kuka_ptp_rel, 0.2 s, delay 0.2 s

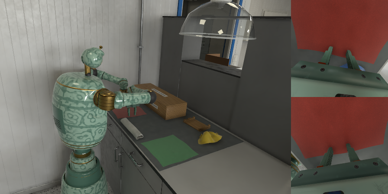R joints 93 13 -97 94 -126 100 -23, 449 -8 916, 0 -1 -100, 96 -28 0, 43. L joints 99 39 -104 95 -117 90 -77, 513 201 917, 1 0 -100, -96 27 -1, 43. Torso joints 317. Base. Camera -532 -1219 1644, 64 69 -34, 74 -67 5

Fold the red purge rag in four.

R: PTP_REL {A1 -0.17, A2 -0.10, A3 -0.10, A4 -0.22, A5 -0.06, A6 -0.15, A7 -0.02}
L: PTP_REL {A1 -0.29, A2 -0.06, A3 -0.04, A4 -0.41, A5 -0.01, A6 -0.28, A7 -0.20}
